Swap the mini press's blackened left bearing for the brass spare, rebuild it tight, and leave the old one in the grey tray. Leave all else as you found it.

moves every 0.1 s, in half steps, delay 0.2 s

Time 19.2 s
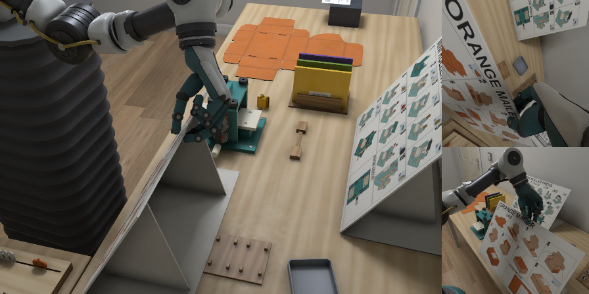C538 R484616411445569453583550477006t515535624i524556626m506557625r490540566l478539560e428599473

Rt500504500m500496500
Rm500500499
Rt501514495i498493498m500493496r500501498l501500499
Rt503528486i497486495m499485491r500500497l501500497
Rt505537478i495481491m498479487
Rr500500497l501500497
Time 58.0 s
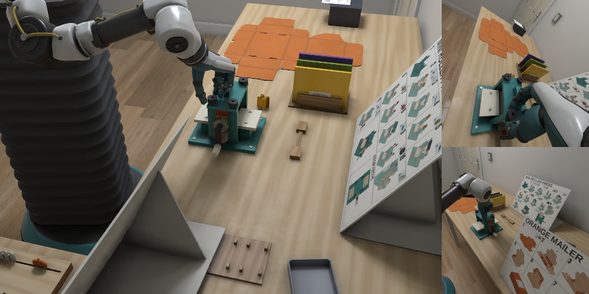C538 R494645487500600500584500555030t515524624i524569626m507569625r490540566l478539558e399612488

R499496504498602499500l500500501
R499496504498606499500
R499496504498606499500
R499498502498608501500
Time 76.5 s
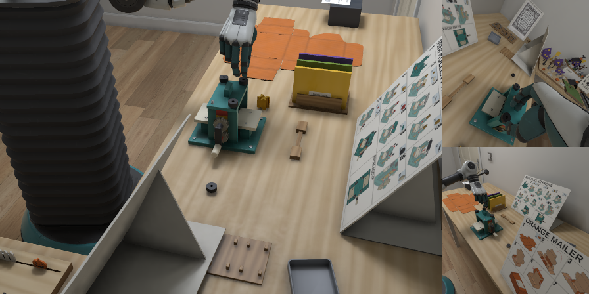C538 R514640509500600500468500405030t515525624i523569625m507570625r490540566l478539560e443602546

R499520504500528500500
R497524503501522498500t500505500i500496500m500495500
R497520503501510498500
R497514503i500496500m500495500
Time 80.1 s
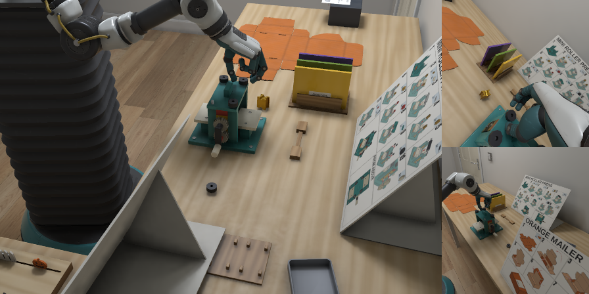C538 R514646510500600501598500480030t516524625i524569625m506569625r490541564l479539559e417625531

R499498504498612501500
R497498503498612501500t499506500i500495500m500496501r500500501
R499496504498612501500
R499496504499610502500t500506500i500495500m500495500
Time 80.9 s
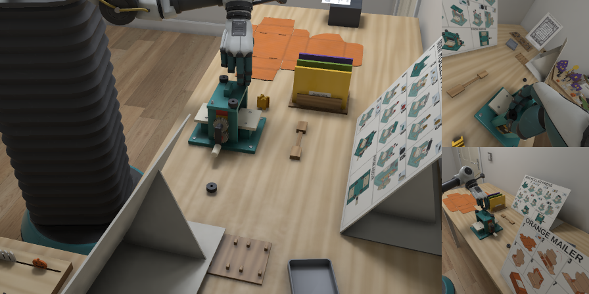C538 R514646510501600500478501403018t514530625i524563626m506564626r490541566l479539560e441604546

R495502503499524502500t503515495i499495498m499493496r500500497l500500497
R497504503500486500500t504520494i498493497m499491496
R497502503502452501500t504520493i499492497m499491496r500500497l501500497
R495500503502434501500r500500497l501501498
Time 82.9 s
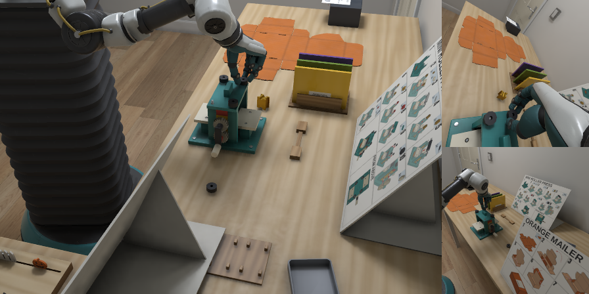C538 R513646509499600500563501577015t516532624i524561625m506561625r490542556l478542551e429610512

R501492502501470498500t500499500i500501500m500501500
Rt500497500i500503500m500503500
Rt499495500i500504500m500505500
Rt499494500i499507500m500507500r500498503l500499501
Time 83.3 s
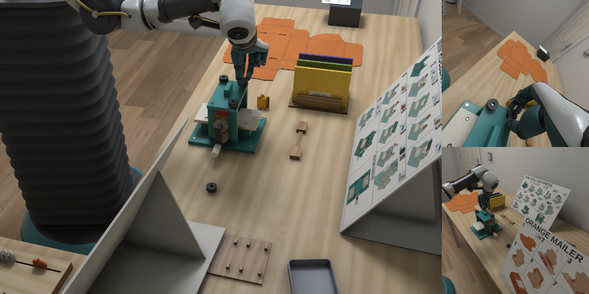C538 R514646509499600500532500595018t517530625i524562625m505562625r490542556l478542551e436603513

Rt499495500m500505500r500498506l501498505
R497496503500498500500t499498500i500503500r500498506l500498504
R497496503500502500500m501501501r500500503l501499506
R498496501498532499500r500500502
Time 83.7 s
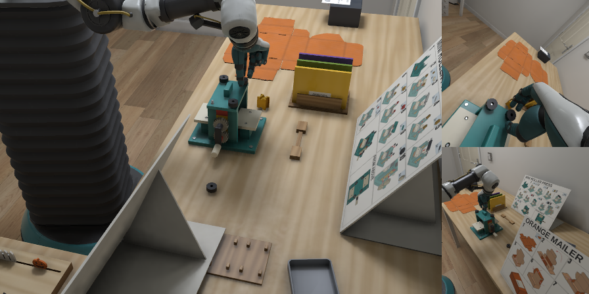C538 R514646510500600500532500595030t516524625i523569625m506569625r490540560l478540554e436602513

R496498501498568499500r500500502l501500504
R496496501500588500500l500500502
R497496503501598498500r500500502
R499496504500606500500r500500502
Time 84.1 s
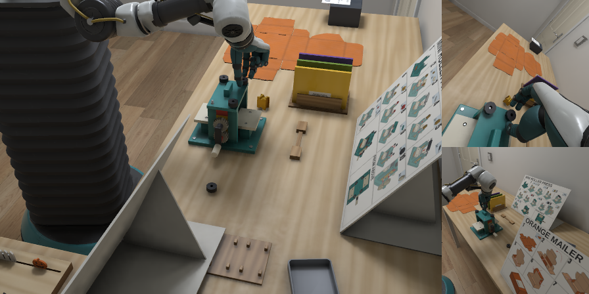C538 R514646509499600500561501580031t515524625i524569625m506570626r490540564l479539559e425613512

R498498506500610500500
R501498504500612500500
R499498504498610499500
R499496502498612499500
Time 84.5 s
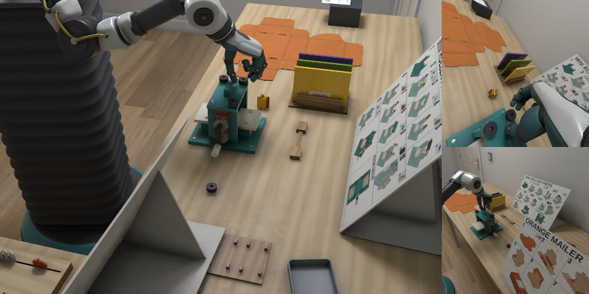C538 R514646509500600501599500513031t515524625i524569625m507570626r490540566l479539559e417624523

R499498502498612501500
R499498504498612501500
R499498504498612501500
R499496504499614502500t500506500i500496500m500494500
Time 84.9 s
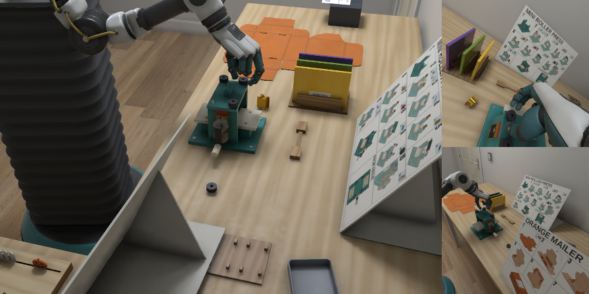C538 R514646509501600501577500436031t515524625i524569625m507570626r490540566l479539559e421623541

R499496504499612504500
R499496504497606503500i500496500m500494500
R497494503498590501500t500505500i500496501m500494500
R498494501499578502500i500496500m500494499
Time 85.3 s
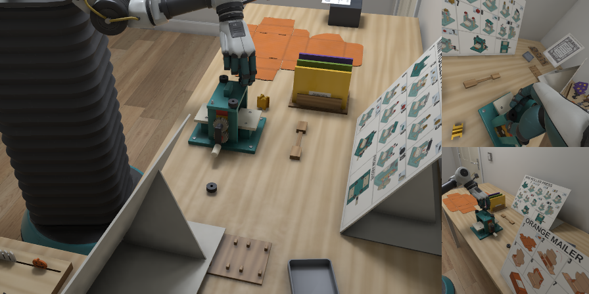C538 R514646510501600501504501400022t515529625i524566625m507565626r490540566l479539559e436611547

R498496501501564502500t500502500i500495500m500498499
R495498503500538500500t500500499i500493500
R495500503500510500500
R494502505500472500500t501503499i499499499m499497498
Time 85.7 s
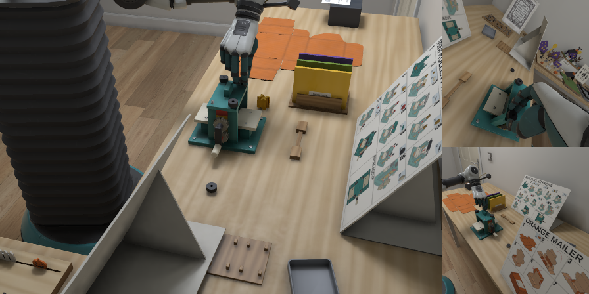C538 R514646509500600500453500412018t515530625i524561626m507564627r490540566l479539559e447596545

R494502505502442501500t501511498i499497498m499494498r500500499l500500499
R496498505500430500500t502518495i498494497m499491497r500500497l500500497
R497498503500416500500t500521493i498490496m499490496l501500497
R498498501500400500500r500500497
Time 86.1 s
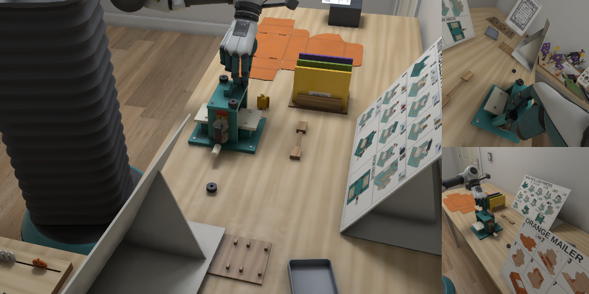C538 R514646509500600500476500403016t516531624i524560626m507562625r490540565l478539559e439607547

R496498501500390500500t499519494r500500497l501501498
R496498501500386500500l500500498
R496498501499388498500m500491497r500500497l500500498
R496498501499386498500t498519494r500500497l500500498
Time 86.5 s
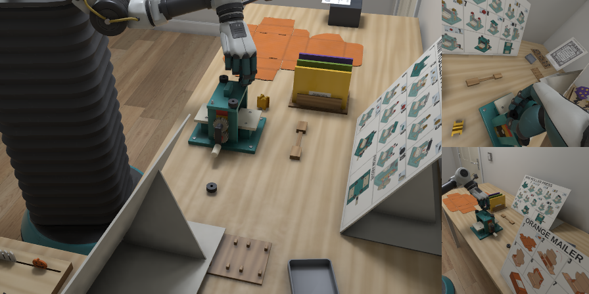C538 R514646510499600501547501412014t516532624i524560625m506562625r490540561l479540555e424621543

R496498499498386499500
R498498499500386500500r500501498l500501498
R498498499501386498500
R498498499501386498500
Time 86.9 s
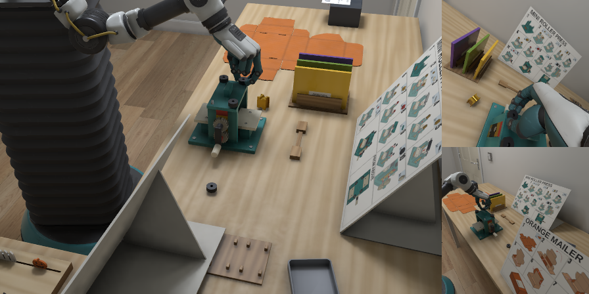C538 R514646510499600500597501476014t516531625i524559625m506562625r491540558l479540553e417625528

R498498499501388498500t498520493r499501499l500501499
R501498498501390498500
R501498498502396499500
R501498498501404498500t497520493m500492497r500501499
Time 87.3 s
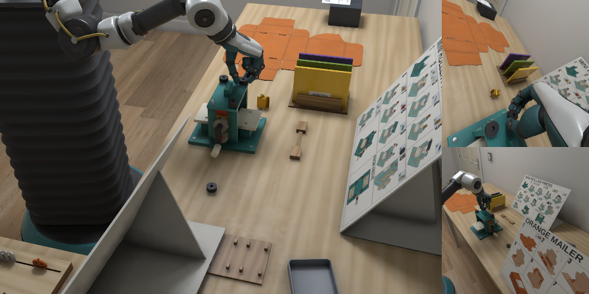C538 R513646510499600500584501554014t516531625i524559625m506562625r490541557l478541552e423616513

R502496501501420498500t498512496i499494498m500495498
R502492501501452498500t500502500i500499500m500499500r500500501
R502492501501494498500t500498500i500502500m500501500r500499501
R500492500499542498500t500496500i500504500m500504500
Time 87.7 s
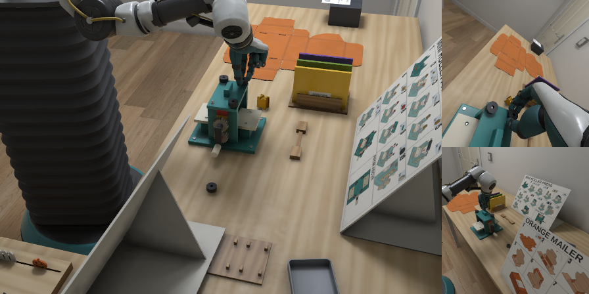C538 R513646510499600500536500593015t516531625i524560625m506562626r490542556l478542551e435603513

R498492501499574498500t499493500i500508500m500507500r500500501l500499501
R497494503500592500500t498494500i499508500m500506500r500500502l500500503
R499496504500602500500t499497500i499506500r500499506l500499504
R499498504500608500500i500502500l501497504
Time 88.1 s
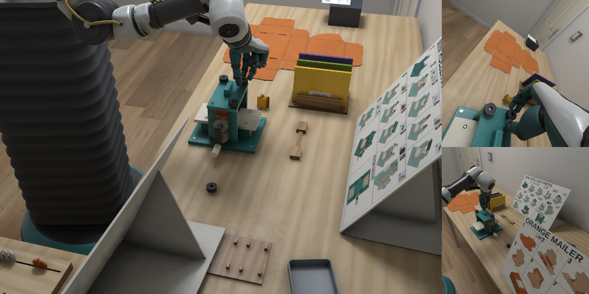C538 R514646509500600500566500575027t516525625i524566625m506567626r490541558l478541552e424614512

R499498504498610499500r500500503l501498504
R499496504498612499500i500499500r500500502l501499504
R499496504498612499500r500500502
R499498504498612499500r500500502
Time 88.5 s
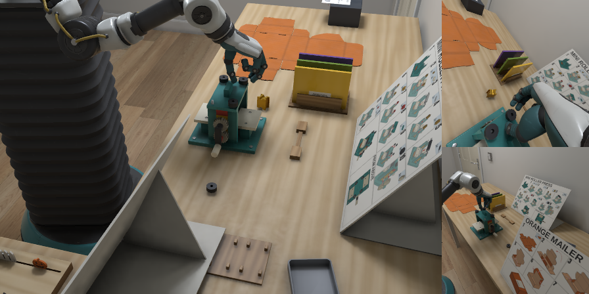C538 R514646509500600501600500505031t516524625i524570625m506569626r490540563l479539557e417624525

R499498504498612501500r500500502l500500501
R499496502498610501500
R499496502498612501500t499504500i500498500m500497500
R499496504498612501500t499506500i500495500m500494500
